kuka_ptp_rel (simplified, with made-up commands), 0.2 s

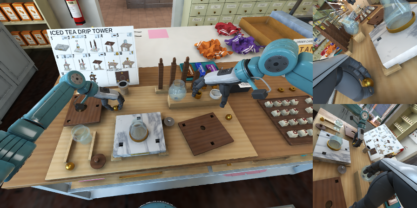R joints 62 63 -51 118 80 -65 -3, 471 -227 942, 0 0 -100, 64 77 -1, 88, tips 15 -4 124, 24 99 125, 6 99 125. L joints 57 22 -42 60 76 -70 -61, 586 151 785, 1 -3 -100, -27 96 -3, 19, tips 15 -30 124, 23 -64 125, 6 -64 125. Torso joints 270. Base. Camera 159 -7 1319, 63 -6 -78, -10 -100 0

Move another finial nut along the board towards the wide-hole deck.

R: PTP_REL {A1 -0.16, A2 0.08, A3 0.13, A4 -1.71, A5 -0.79, A6 0.40, A7 0.74}
R: GRIP(80.0)
R: SET_thumb({thumb_x 0.1, thumb_y 4.5, thumb_z 0.0})
R: SET_index({index_x -1.0, index_y -4.5, index_z 0.0})
R: SET_middle({middle_x 0.0, middle_y -5.4, middle_z 0.0})
L: GRIP(4.8)
L: SET_thumb({thumb_x -0.8, thumb_y 6.3, thumb_z 2.4})
L: SET_index({index_x 0.9, index_y -2.8, index_z 1.3})
L: SET_middle({middle_x -0.6, middle_y -3.0, middle_z 2.0})
